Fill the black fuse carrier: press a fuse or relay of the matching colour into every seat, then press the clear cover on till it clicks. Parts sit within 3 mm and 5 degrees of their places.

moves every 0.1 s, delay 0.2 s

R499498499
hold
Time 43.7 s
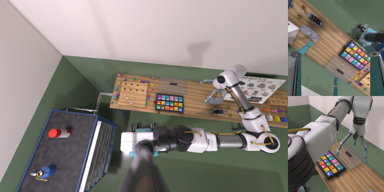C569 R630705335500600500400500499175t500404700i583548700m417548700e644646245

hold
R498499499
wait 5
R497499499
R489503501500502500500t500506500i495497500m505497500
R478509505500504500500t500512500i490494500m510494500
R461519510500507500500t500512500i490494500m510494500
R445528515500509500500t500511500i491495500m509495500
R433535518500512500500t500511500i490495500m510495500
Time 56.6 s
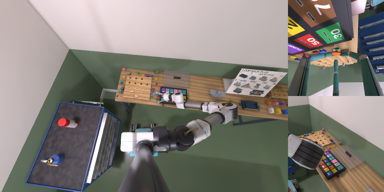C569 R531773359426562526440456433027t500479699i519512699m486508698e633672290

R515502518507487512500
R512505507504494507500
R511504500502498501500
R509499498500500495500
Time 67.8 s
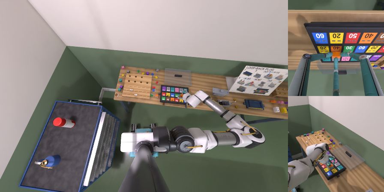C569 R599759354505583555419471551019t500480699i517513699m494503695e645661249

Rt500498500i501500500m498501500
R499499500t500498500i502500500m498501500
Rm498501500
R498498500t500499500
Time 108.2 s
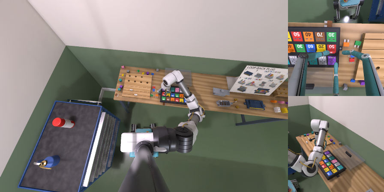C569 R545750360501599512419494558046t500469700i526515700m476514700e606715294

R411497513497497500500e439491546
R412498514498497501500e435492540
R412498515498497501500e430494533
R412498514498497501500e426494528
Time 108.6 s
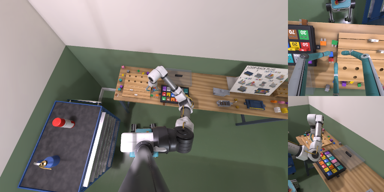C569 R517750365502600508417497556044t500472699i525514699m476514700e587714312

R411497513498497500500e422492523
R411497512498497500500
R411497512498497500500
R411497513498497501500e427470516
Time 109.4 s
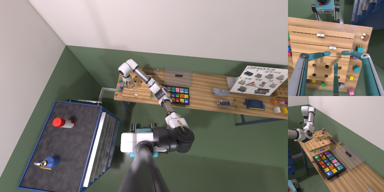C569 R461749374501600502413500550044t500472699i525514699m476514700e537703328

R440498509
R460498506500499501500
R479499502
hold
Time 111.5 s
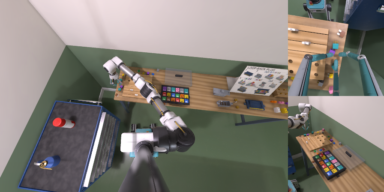C569 R435749379500600500412500548017t500485699i513508700m487507700e509682328

Rt500507497i489494496m512493495
Rt500502500i498499500m501500500
Rt500504499i496497498m504498499
Rt500503499i496498499m504498499
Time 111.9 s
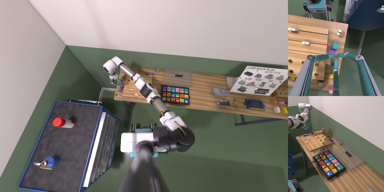C569 R435749379500600500412500548000t500493698i506503698m496502698e509682328

Rt500498501i501501501m497501501
hold
Rt500498501
hold
hold
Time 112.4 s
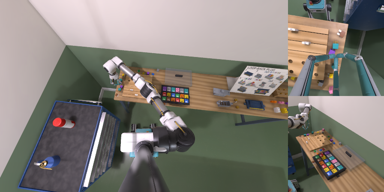C569 R435749379500600500412500548005t500491700i507504699m492504699e509682328

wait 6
R501505496502500500500
R501515490506499500500
R502527483511499501500e519547490
R503536478514499501500e518567477
R503536480513500501500e513565472
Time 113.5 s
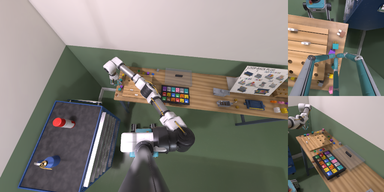C569 R435751378500600502412499548005t500491700i507504699m492504700e511684328

R502529487e506544477
R499518494
R496510498
R492504498
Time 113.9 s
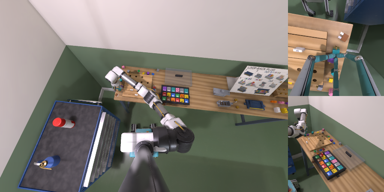C569 R435762373499599516412491546005t500491700i507504699m492504700e516704320

R490503497
R488503497i502501501
R488503498
R490502498t500497501i503501501
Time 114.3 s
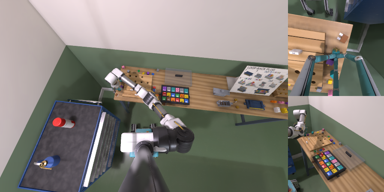C569 R433763373499599517412491547003t500493699i506504699m492504700e513704320

R494501498
R497497499i504501501
R499492499
R500489499t500497501i503501501
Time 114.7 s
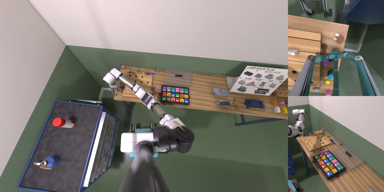C569 R430763372499599517412491547004t500492699i507504699m492504700e510702320

R499490499t500500501i500500501
Rt500501500i499500500
Ri498499499
hold
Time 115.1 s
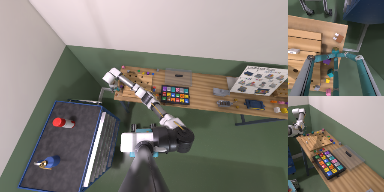C569 R430761372499599517412492547008t500489700i510505700m492504700e511701320

hold
R500499499501500500500
R500498499t500498500i502502500m498502500
R500491499t500492500i507504500m493505500
R500481499500500500500t500487500i512507500m488507500
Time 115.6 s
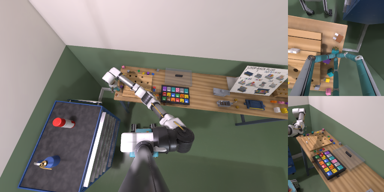C569 R430761372499599517412492547005t500491700i508504699m492504700e511701320

R500468499t500485500i514508500m486508500e497490504
R500458499e496487506
R500451499e494483507
R500450498
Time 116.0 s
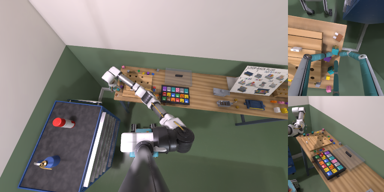C569 R430754372499598517412491547037t500475700i522512699m478513700e510699321

R500456498
R500465498
R500478499
hold
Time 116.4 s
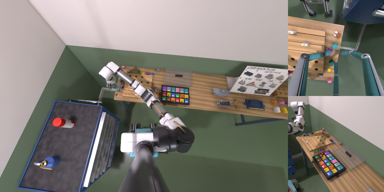C569 R430741372499599517412491547043t500472700i524514699m476514700e510695323

hold
hold
hold
hold
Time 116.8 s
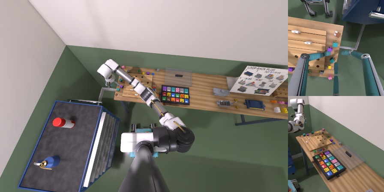C569 R430736372499599517412491547043t500472700i524514699m476514700e509692324

R500499499499499501500
R499500499499498501500
R499502500499496503500
R499504500499494504500
R499505500498491505500e513505504
R499505499498489507500e517505506
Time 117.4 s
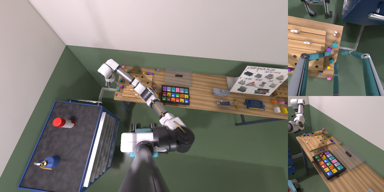C569 R430736372497599516411490544043t500472700i524514699m476514700e509692324

R499506499498488508500e521505507
R499506498497486510500e524508507
R500507497497485512500e527509506
R500506496497483514500e530510506
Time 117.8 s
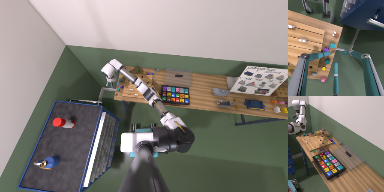C569 R429738372486598513407483532043t500472700i524514699m476514700e516695326

R501504495497482515500e534511506
R502503493497481517500e536511506
R503501491497481518500e539512505
R504498490498481520500e543512504
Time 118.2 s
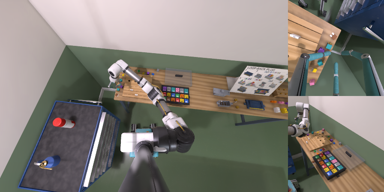C569 R428740371471596506406471516043t500472700i524514699m476514700e523697328

R506494488498482522500e546512502
R508491487499483524500e550512500
R512487487499484526500e552511498
R515483488499486527500e555511495
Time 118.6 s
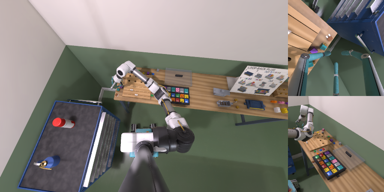C569 R428739367451587496413451498043t500472700i524514699m476514700e537701329

R519479491499489528500e556510493
R523475494499492529500e558509491
R526472498500496530500e560507488
R530468503500500530500e560506484
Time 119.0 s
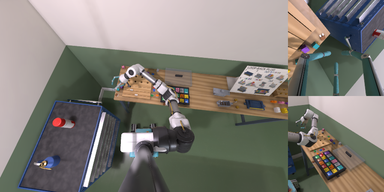C569 R431733363429569486433427486043t500472700i524514699m476514700e554705328

R533464510501505531500e560505480
R536461516501510531500e559505476
R537458522502515531500e557506473
R537456528503521530500e552508469
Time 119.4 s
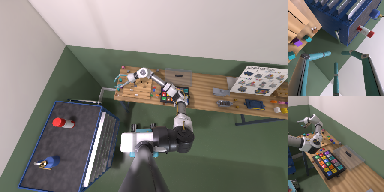C569 R440719365408537488465408486043t500472700i524514699m476514700e578707322

R536458531503526527500e545511467
R534464530501530523500e537513466
R532472527499531518500e530515466
R532482523497532513500e524517467
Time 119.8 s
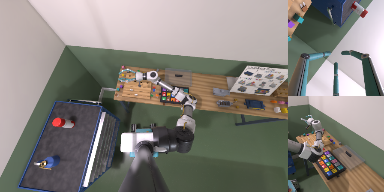C569 R450704375401510510489401487043t500472700i524514699m476514700e591707315

R532495518494531507500
R534509512491530501500e518517468
R537521506489528495500e517514469
R540532500486525489500e518510470
